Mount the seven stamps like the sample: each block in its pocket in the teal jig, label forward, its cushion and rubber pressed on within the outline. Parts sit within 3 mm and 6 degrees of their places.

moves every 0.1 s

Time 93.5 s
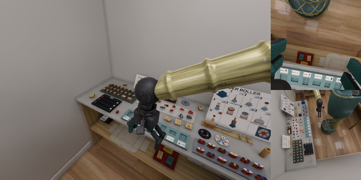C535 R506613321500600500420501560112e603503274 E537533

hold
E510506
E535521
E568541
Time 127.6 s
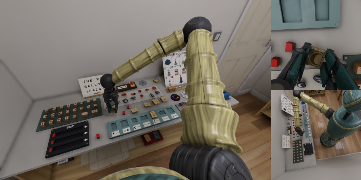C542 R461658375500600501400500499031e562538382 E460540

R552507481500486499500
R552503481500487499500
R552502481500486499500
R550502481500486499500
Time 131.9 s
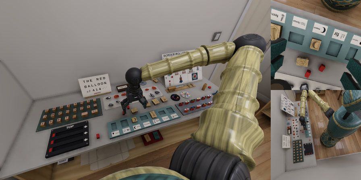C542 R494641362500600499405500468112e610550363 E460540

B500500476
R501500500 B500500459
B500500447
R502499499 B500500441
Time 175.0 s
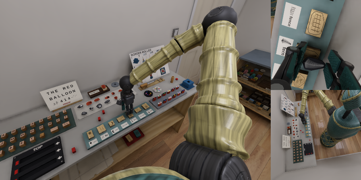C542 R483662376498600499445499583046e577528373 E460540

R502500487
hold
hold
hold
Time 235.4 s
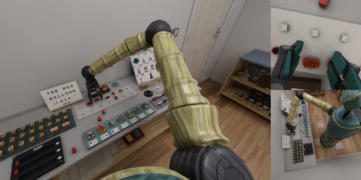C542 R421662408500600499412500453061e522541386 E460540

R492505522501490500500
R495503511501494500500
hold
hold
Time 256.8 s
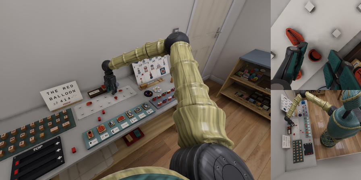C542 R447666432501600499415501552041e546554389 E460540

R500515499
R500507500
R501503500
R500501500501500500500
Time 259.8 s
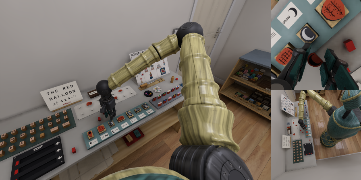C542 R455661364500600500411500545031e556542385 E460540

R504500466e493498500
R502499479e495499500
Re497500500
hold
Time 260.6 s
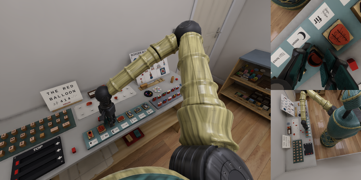C542 R456662354500600499410501544031e554542385 E460540

R499510499500500499508
R500508500501500500500
R500504500
R500501499500500500500
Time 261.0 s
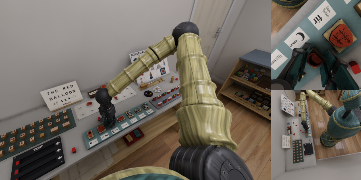C542 R456665354501600500410500544031e552543386 E460540

R500501500500500500510
R500501500500500500504
hold
hold
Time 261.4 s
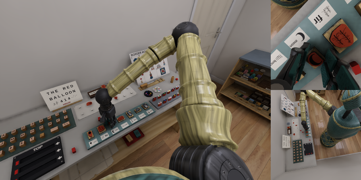C542 R456665354501600500410501544035e552543386 E460540

hold
hold
R500497501
R502492504
R502491505
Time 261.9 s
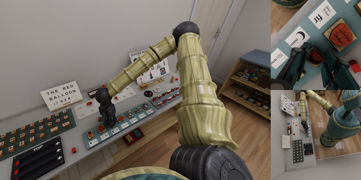C542 R456664355501600500410501544035e553542385 E460540

hold
hold
R500500499500500500476
R500500499
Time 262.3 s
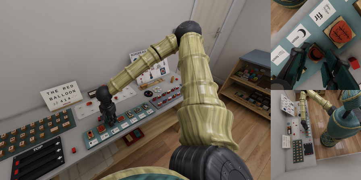C542 R457663356501600500410501544034e555542385 E460540

hold
hold
hold
R500502500
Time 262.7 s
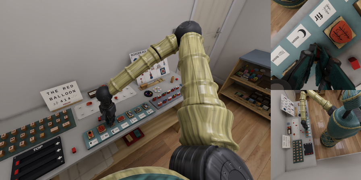C542 R457663356500600500410500544011e555542385 E460540

R500505500
R499505500
R499504500
R500504500
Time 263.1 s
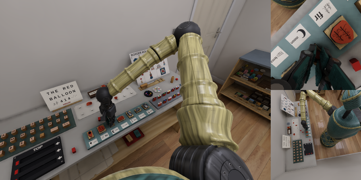C542 R456664356501600500410501544011e554543385 E460540

R500505500
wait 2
R500499500
R500493502500499500500
R499491511500494499500
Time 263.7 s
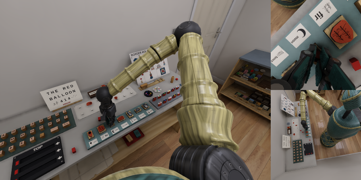C542 R457663356501600500410500543011e555542385 E460540

R499492522499489499537e510503499
R498496531499485499500
R499498536499482500500
R498498537499481500500
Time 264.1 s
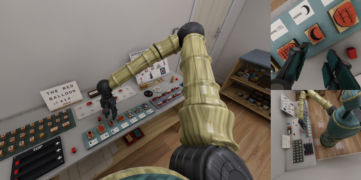C542 R456661368502600498403502523049e558543384 E460540

R498498537499482499500
R498498537499482499500
R498499537499482500500
R498499537499482500500
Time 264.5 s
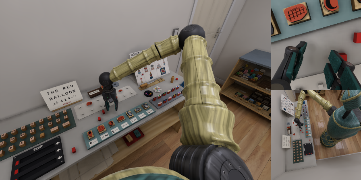C542 R455660385503600496400503496048e560546385 E460540

R499500537499481500500
R498501537499481500500
R498501537499482500500
R498502536499482500500
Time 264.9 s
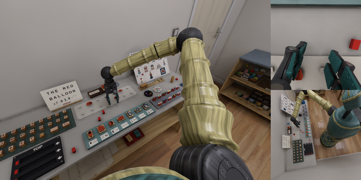C542 R455660401504600495405502468048e558549386 E460540

R498503537499482500500
R498504537499482500500
R498506535499482500500
R498506528499485501500
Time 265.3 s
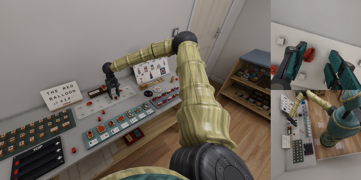C542 R454662418506600493418501443048e554553388 E460540

R499506520500490500500
R500503511501495500500
hold
hold
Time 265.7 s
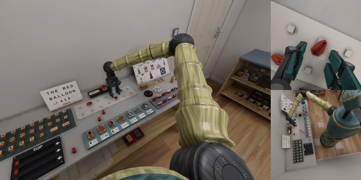C542 R454664423506600493423500436048e552555389 E460540

R500499499500500500500
hold
hold
R500509498500500500492
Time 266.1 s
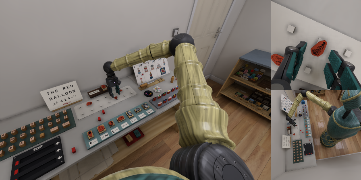C542 R454664423506600493423500436048e552555389 E460540

R500517498500501500500
R500515499
R500509499
hold
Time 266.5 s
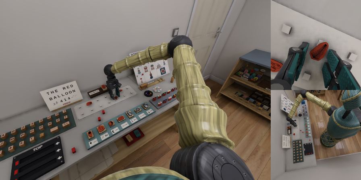C542 R454670423506600493423500436040e551558389 E460540

R500501499
hold
R499501499500500500483
hold
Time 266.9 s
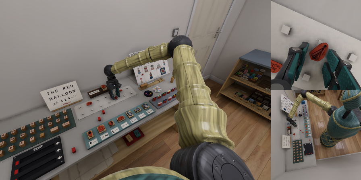C542 R454670423506600493423500436040e551558389 E460540

hold
R500501500
R500500500
R500494500
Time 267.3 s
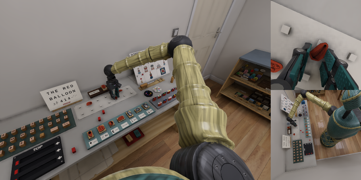C542 R454670423506600493423500436030e551558389 E460540

R500487499500501500500
R502485495500506500500
R505488492501511500500
R507491490501515499500
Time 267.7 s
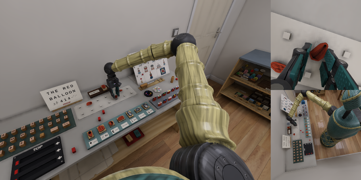C542 R456665421505600494416501446030e554555388 E460540

R508493488501518499500
R507495488501519499500
R507495488501518499500
R508496488501518499500
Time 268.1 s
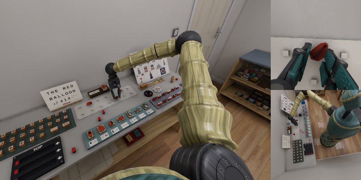C542 R459663416505600494404503471030e559552387 E460540

R508496488501519499500
R508497487501519499500
R508497488501518499500
R508497488501518499500
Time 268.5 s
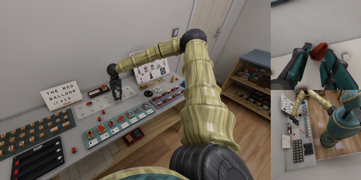C542 R463661410504600495400504499030e563550385 E460540

R508497487501519499500
R508498488501518499500
R508499488501518499500
R507499488501518500500
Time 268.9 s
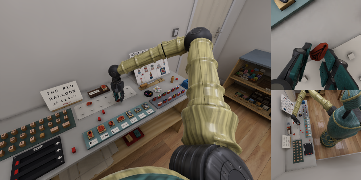C542 R466661405504600496404505527030e568548384 E460540

R508498487501518500500
R509499487500518499500
R508499488500519499500
R507499488501519500500
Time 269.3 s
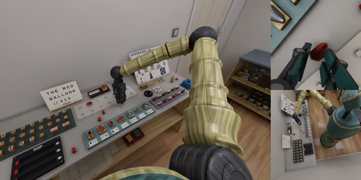C542 R470660400503600496416505553030e572547382 E460540

R508499488501518500500
R508499488501518499500
R507499488501518499500e510501497
R507501487501518499500
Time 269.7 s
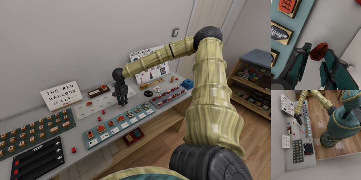C542 R473660395503600497433504574030e577546380 E460540

R508500488501518500500
R509500488500519500500
R508500488500519500500
R508500487501518500500
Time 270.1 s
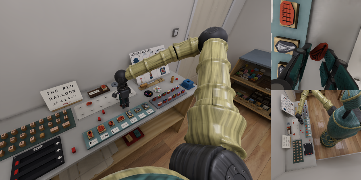C542 R477660389502600497457503590030e581547379 E460540

R508500488501518499500
R508500488501518499500
R507500488500518500500
R508500487500519500500
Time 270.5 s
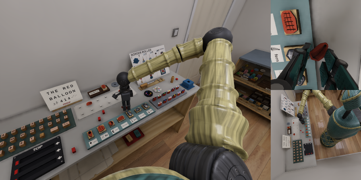C542 R481661384502600498484502599030e585547377 E460540

R508500488501519500500
R508500488501518500500
R508500487500518500500
R508500487500519500500
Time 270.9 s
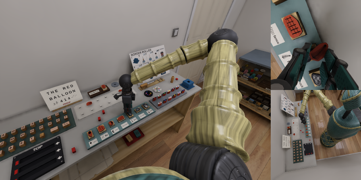C542 R484661379501600499512501599030e590547375 E460540

R508500488501519500500
R508499488501518500500e512506496
R507499488500517500500e511507496
R506500490500514500500e508505497
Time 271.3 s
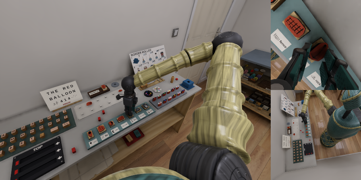C542 R488661374501600499538500592030e595550373 E460540

R504500493500511500500
hold
hold
hold
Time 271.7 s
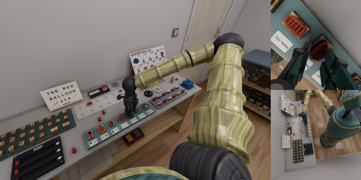C542 R488661373500600499545500589030e596551373 E460540

R500504500501501500500
R501508500501501500508
R500509499500501500500
R499507499
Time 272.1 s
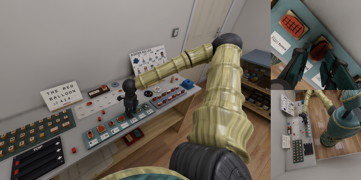C542 R488664373500600500546500589030e595551373 E460540

hold
R500500500500500500510
R500500500500500500504
R499499500
